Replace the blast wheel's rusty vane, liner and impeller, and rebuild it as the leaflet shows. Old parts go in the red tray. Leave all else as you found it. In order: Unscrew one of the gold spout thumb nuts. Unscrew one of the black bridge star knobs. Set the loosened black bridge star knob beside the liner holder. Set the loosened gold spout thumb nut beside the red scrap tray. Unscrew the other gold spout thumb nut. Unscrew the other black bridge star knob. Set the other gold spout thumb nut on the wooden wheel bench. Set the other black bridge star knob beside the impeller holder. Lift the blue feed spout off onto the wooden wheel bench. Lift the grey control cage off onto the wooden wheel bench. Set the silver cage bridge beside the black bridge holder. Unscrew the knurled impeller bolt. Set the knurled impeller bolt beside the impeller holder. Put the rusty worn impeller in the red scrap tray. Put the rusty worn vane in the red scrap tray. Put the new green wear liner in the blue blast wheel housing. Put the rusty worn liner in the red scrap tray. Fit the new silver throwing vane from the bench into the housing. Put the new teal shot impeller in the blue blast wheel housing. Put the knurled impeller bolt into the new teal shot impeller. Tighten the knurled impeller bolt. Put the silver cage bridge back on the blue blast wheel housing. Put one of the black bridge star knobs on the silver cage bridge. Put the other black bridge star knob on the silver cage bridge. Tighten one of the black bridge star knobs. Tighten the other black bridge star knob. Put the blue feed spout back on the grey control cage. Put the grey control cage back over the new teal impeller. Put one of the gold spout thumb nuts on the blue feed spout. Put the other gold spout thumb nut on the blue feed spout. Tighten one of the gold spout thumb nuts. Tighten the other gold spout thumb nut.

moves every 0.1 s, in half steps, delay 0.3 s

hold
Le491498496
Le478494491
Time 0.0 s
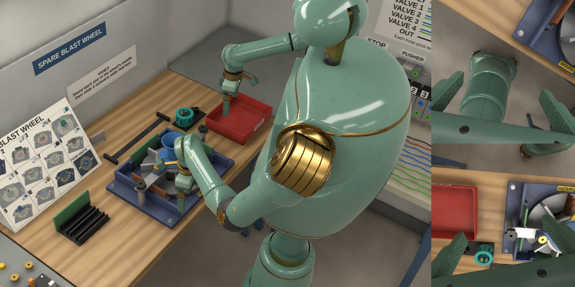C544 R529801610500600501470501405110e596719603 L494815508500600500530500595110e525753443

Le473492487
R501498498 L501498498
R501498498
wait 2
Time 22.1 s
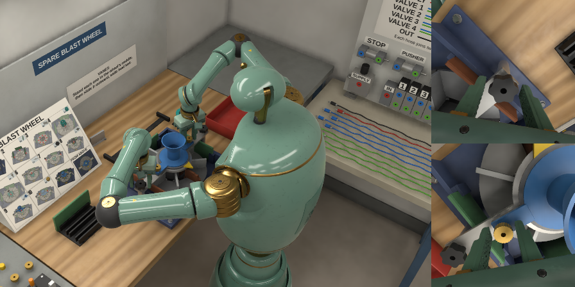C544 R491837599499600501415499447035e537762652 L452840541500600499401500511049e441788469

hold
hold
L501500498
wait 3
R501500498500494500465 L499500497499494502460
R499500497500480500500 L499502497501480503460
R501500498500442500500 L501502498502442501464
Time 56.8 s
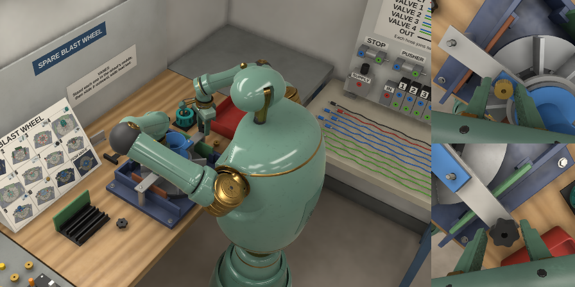C544 R505840617501600500462500593049e562796660 L465837559499600500526500597034e450745498

R501500498500624500500 L501500498502624501500
R501500498500622500500 L501500498502622501500
R501498498501622498500 L501500498499622502500
R500498500501622498500 L502500501499622502500
R500500500501624498500 L502500501500622500500
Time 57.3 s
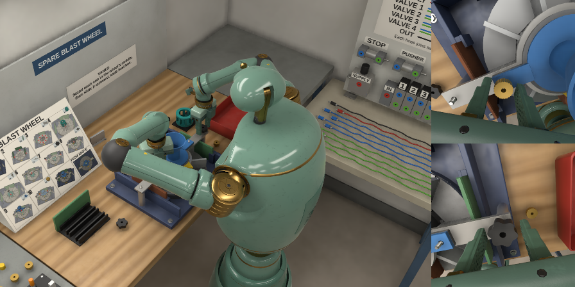C544 R505840617501600499566500575049e562790661 L465837559500600500598500520034e444757493

R502500501501624498500 L500500500500622500500
R500498500501622498500 L501500498500624500500
R501498498501622498500 L501500498500624500500
R501498498501622498500 L500500500500622500500
R500498500501622498500 L500500500502622501500
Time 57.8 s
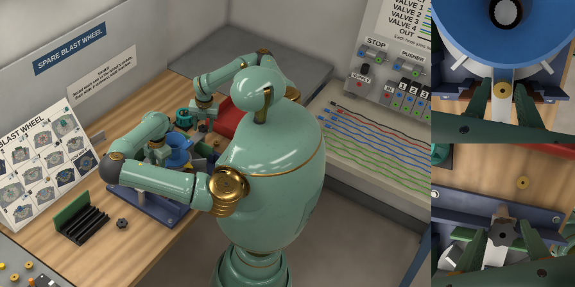C544 R505840617500600499596500473049e562785662 L465837559500600500561500421034e442768491

R500500500500622500500 L503500499502622501500
R502500501500622500500 L503500499499622502500
R502498501501624498500 L502500501499624502500
R500498500501624498500 L500500500500624500500
R501498498501622498500 L501500498500622500500
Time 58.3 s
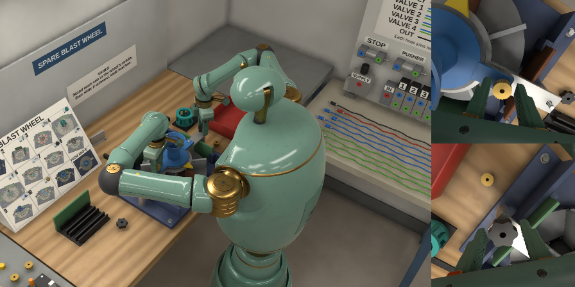C544 R505840617499600499518499402049e561780662 L465837559500600500455500411034e441778490

R501498498500622500500 L501500498500622500500
R503498499500614500500 L502500501500614500500
R502500501500574500500 L502500501500574500500
R500500500500528500500
hold
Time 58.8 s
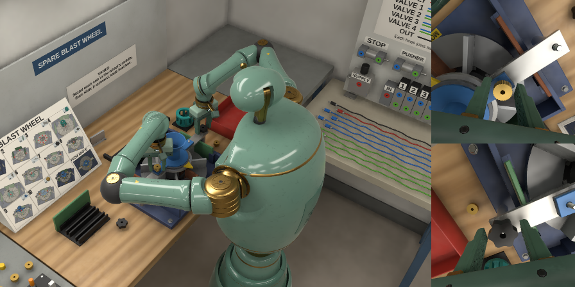C544 R505840617499600500420500441049e561774662 L465837559500600500400500501034e441787491

hold
hold
hold
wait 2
R502500501
hold
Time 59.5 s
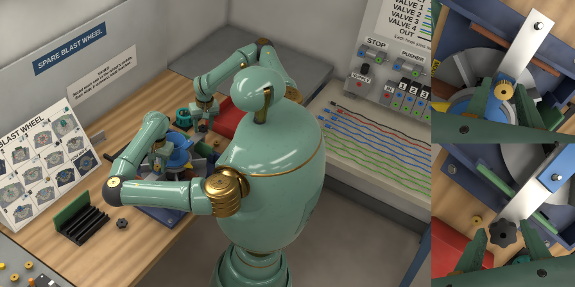C544 R505840617499600500405499470049e560773662 L465837559500600500406500533034e442790491

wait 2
R499500497500496500460 L500500500500496500465
R498500499500482500460 L498500499503482499500
R500500500500444500464 L500500500503444499500
R500500500500406500500 L500500500500406500500
R501500498500386500500 L500500500498386499500
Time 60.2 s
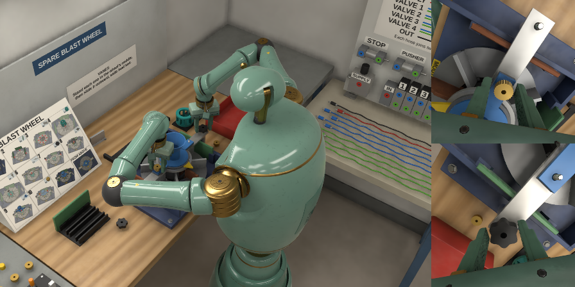C544 R505840617499600500405499469036e560773662 L465837559500600500405500532029e442790491

R501500498499382502500 L500500500498382499500
R501500498499380502500 L498500499500380500500
R501500498497382501500 L498500499500380500500
R501500498497382501500 L498500499500380500500
R501500498497382501500 L498500499500382500500
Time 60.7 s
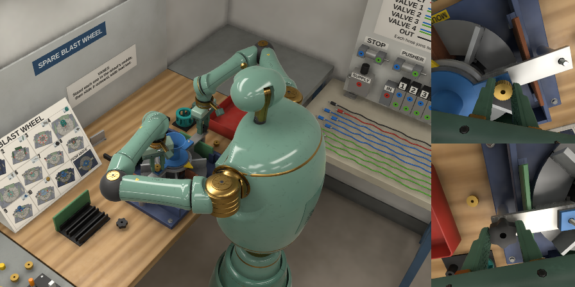C544 R505840617499600500456500410036e561777662 L465837559500600500411500455023e441783490

R501498498497380501500 L498500499500382500500
R501498498497380501500 L498500499500380500500
R501498498497382501500 L498500499498380499500
R501498498497382501500 L499500497498382499500
R501498498498380499500e501526498 L499500497498382499500
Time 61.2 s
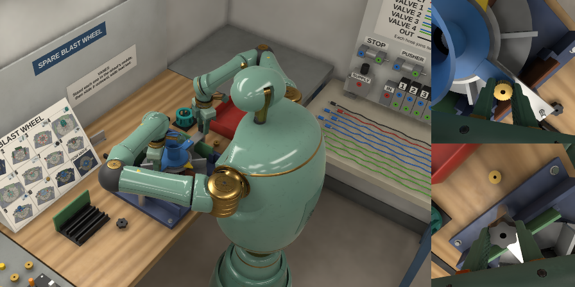C544 R505840617500600500559500419036e561781662 L465837559500600501498501400023e441773491

R501498498498382499500 L499500497498382499500e506470507
R501498498498382499500 L499500497498382499500
R501498498497382501500 L499500497498382499500
R500498500497382501500 L499500497498382499500
R500498500497380501500 L499500497500380500500
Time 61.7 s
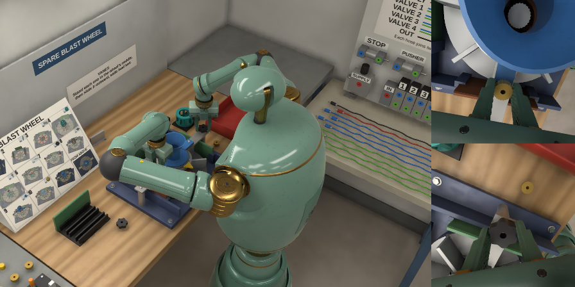C544 R505840617501600499599500514036e561787662 L465837560500600501587500451023e442763492

R500498500497380501500 L499500497500380500500
R500498500497382501500 L499500497499380497500
R500498500497382503500 L499500497499382497500
R500498500497380503500 L501500498498382499500
R500498500497382501500 L501500498500382500500
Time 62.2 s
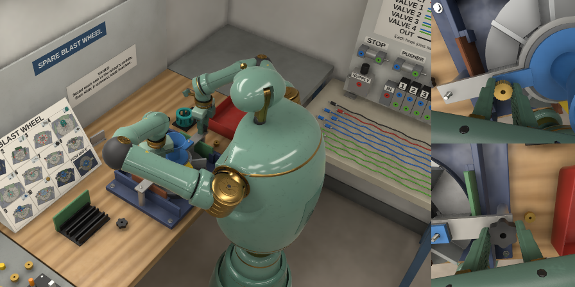C544 R505840617502600501534499594036e561792661 L465837559500600501584500554023e446753495

R500498500497390501500 L501500498500390500500
R500498500497430501500 L501500498500428500500
R501498498498474499500
hold
R500500500498500499500
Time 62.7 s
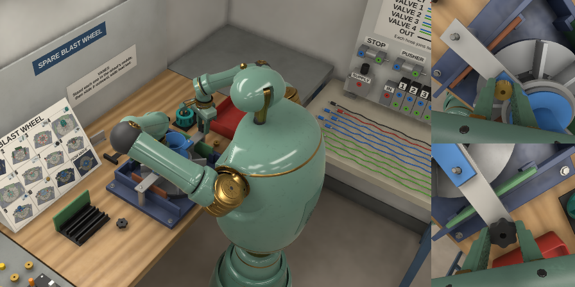C544 R505840617500600502435499576036e561798660 L465837559500600501494499600023e451742499

hold
L501500498500500500500
R500500500498506499513 L501500498500506500512
R501498498498534499500 L501498498500534500500
R501498498498570499500 L502496501500568500500
R501500498500598500500 L500498500500598500500
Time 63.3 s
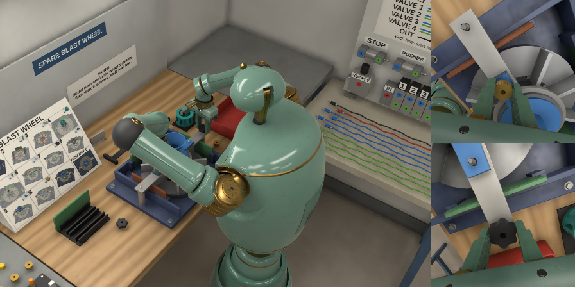C544 R505840617500600501426499568036e561799660 L465837559500600501482499598023e452741500

R500500500501614498500e502480505 L500500500500614500500
R502498501501620498500 L500500500499622502500
R503498499501622498500 L500500500501622503500
R501500498500624500500 L503500499500622500500
R500500500500624500500 L501500498500622500500
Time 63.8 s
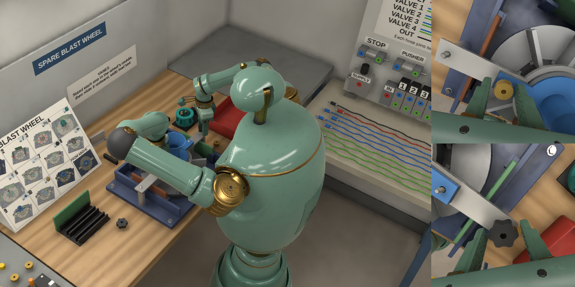C544 R505840617501600501483500599049e561795661 L465837559500600500546500589035e448748496

R500498500500622500500 L500500500500622500500
R501498498501622498500 L500500500500622500500
R501498498501622498500 L502500501500622500500
R500498500500622500500 L500500500502622501500
R500498500500622500500 L501500498502622501500
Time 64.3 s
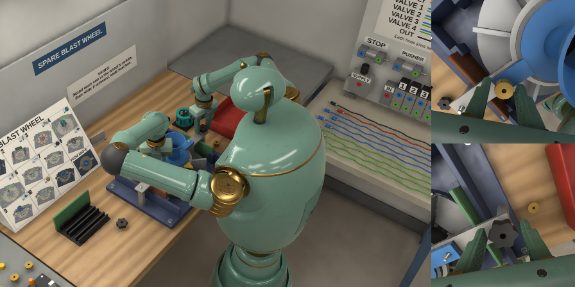C544 R505840617500600500581500558049e562789662 L465837559500600500600500498035e443760493

R501500498499622497500 L503500499500622500500
R501500498499622497500 L502500501500624500500
R500498500501622498500 L500500500502624501500
R500498500501624498500 L501500498502622501500
R501498498500624500500e500490500 L501500498500622500500
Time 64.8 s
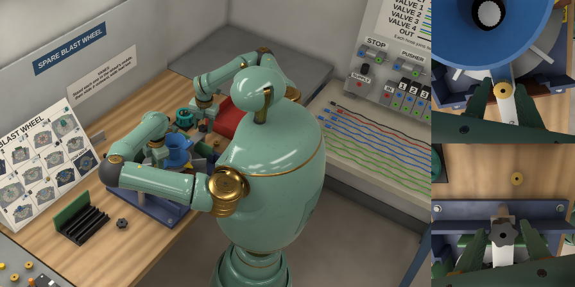C544 R505839617500600499588500452049e562783662 L465837559501600500542500409035e441770491

R502500501500622500500 L500500500500622500500
R502500501501622498500 L502500501502622501500
R500500500501622498500 L502500501502622501500
R501498498501624498500 L501500498500624500500
R502498501500624500500 L501500498500624500500
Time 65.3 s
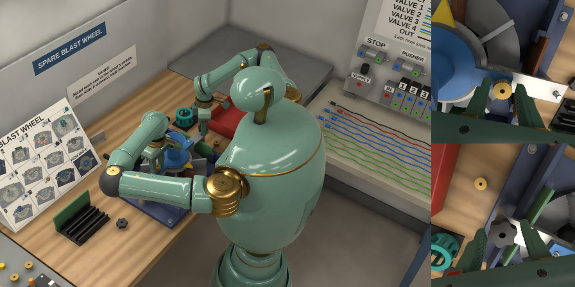C544 R505839617499600499495499400049e562779663 L465837559501600499436500423035e441780491

R502498501500614500500 L500500500502614501500
R501500498500572500500 L500500500502572501500
R501500498500528500500 L500498500500528500500
hold
hold
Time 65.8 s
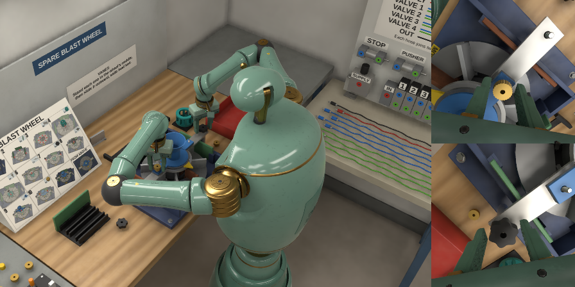C544 R505839618499600500409499458049e561774662 L465837559500600500402500521035e442790491

R500498500500494500460 L504500500500492500465
R500498500500480500460 L504500500500480500500
R500498500500442500464 L503500499499442502500
R500498500500404500500 L503500499499404502500
R500498500500386500500 L503500499500386500500
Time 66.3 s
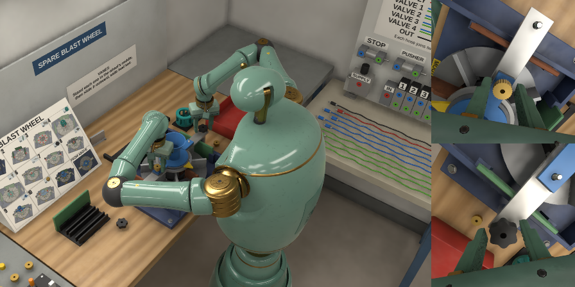C544 R505840618499600501405499469036e561774662 L465837560500600500405500532025e442791491

R500498500499382502500 L503500499500382500500
R500498500499382502500 L503500499500380500500e498468499
R500498500499382502500 L503500499500380500500
R500498500499380502500 L503500499500382500500
R500498500497382501500 L503500499500382500500
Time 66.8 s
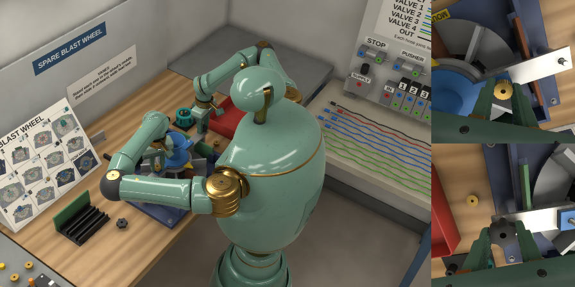C544 R505839617499600500457500410035e561777662 L465837559500600500411500454024e441783491

R500498500497382501500 L503500499500382500500
R502498501497380501500 L503500499500380500500
R502498501497382501500 L503500499500382500500
R502498501497382501500 L503500499500382500500
R502498501497382501500 L503500499500382500500
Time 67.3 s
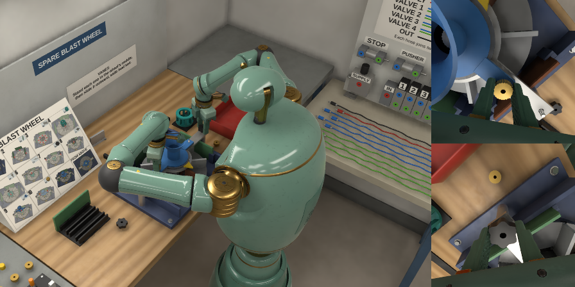C544 R505839617500600500559500420035e561782662 L465837559500600500499500400024e441773491

R502498501498382499500 L503500499500382500500
R502498501500380500500 L503500499500380500500
R500498500500380500500 L503500499500382500500
R500498500499382502500 L503500499501382498500
R500498500499382502500 L503500499501382498500
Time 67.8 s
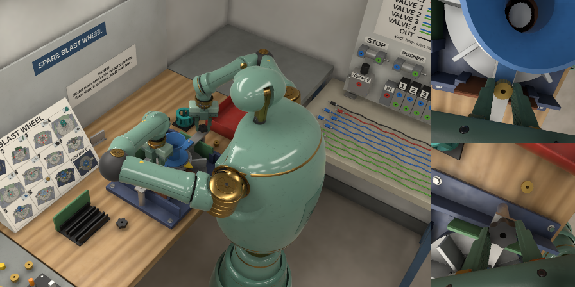C544 R505839617500600499599500514035e562787662 L465837559500600500588500452024e443763492

R500498500499380502500 L503500499499380497500
R500498500499380502500e501528496 L503500499499382497500
R500498500499382502500 L503500499500382500500
R500498500497382501500 L503500499500382500500
R500498500497382501500 L501500498500382500500
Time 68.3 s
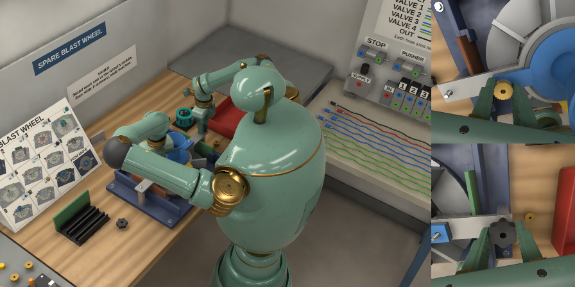C544 R505839617502600500534499594035e561791661 L465837559499600500583500555024e446753495

R500498500497390501500 L501500498500390500500
R500498500497430501500 L501500498500430500500
R500498500497472501500 L501500498500472500500
hold
hold
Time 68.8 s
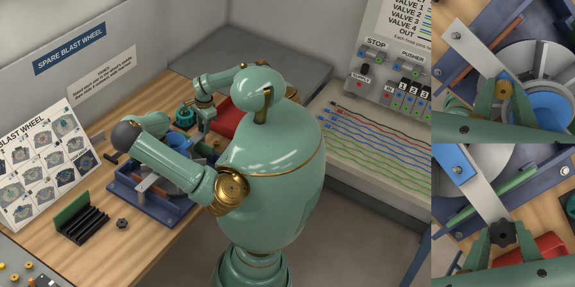C544 R505839618501600502435499576035e561798660 L465837559499600500493500600024e452742500

R501498498498538499514 L501500498501538498511
R501500498499576497500 L500498500501576498500
R501500498499604497500 L500498500501604498500
R503500499499616497500e502482505 L500498500502618501500
R503500499500622500500 L500500500502624501500
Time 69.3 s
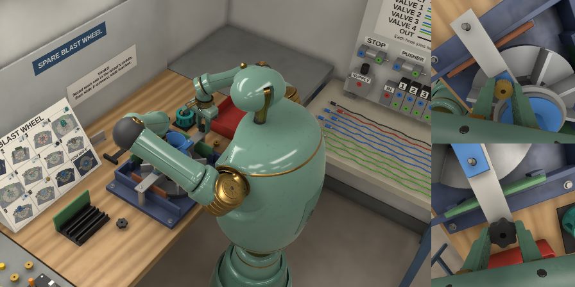C544 R505839618500600501432499573044e561798660 L465837559500600500489500599026e452741500

R503500499501624498500 L500500500502624501500
R501498498501624498500 L500500500500622500500
R501498498501622498500 L501500498499622502500
R500500500501622498500 L503500499501622503500
R500500500501624498500 L503500499502622501500
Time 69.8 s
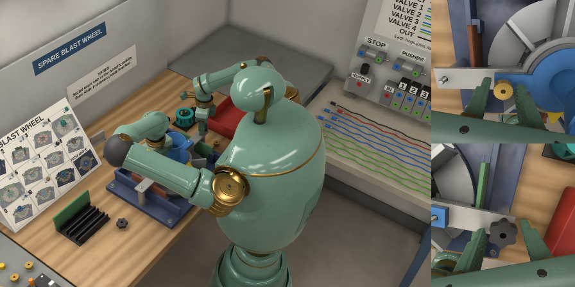C544 R505839617501600500528500596049e561793661 L465837559501600501580499559035e445753494

R501498498501622498500 L500500500500622500500
R501498498501622498500 L500500500500624500500
R500498500501622498500 L502500501502622501500
R500500500501624498500 L502500501502622501500
R500500500501624498500 L501500498502624501500
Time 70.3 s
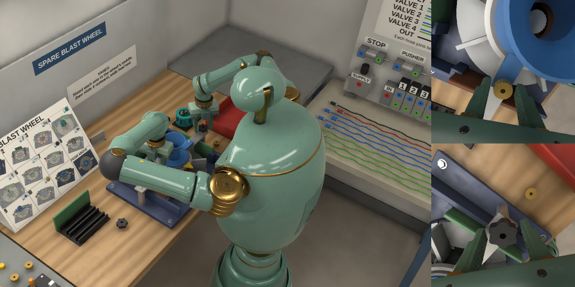C544 R505839617501600499599499516049e562786662 L465837559501600500589499454035e442764492

R501498498501622498500 L501498498500622500500
R500498500501622498500 L500498500500622500500
R502498501501622498500 L502500501502622501500
R502500501501622498500 L500500500502622501500
R501500498501622498500 L500500500502624501500
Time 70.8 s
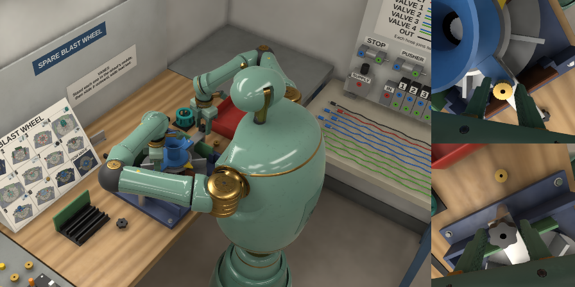C544 R505839617500600498558499418049e562781663 L465837559501600500497500400035e441775491

R501498498501624498500 L500500500502624501500
R500498500501624498500 L503500499502622501500
R502498501501622498500 L503500499500622500500
R503500499501614498500e496490499 L500500500500616500500
R501500498500572500500 L500500500500572500500
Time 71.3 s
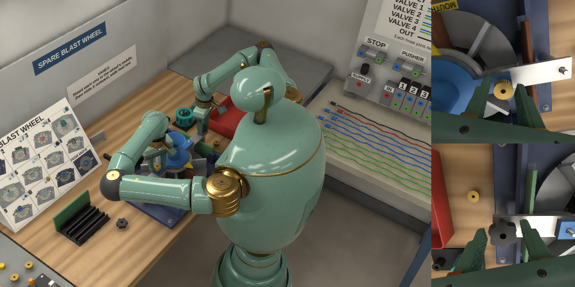C544 R505839617499600499452499412049e561776662 L465837560501600500409501459035e441785491

R500500500500528500500 L503500499500528500500
R500498500
R500498500500500500500
R501498498500498500460 L500500500500498500465
R500498500502494501460 L498500499502492501500
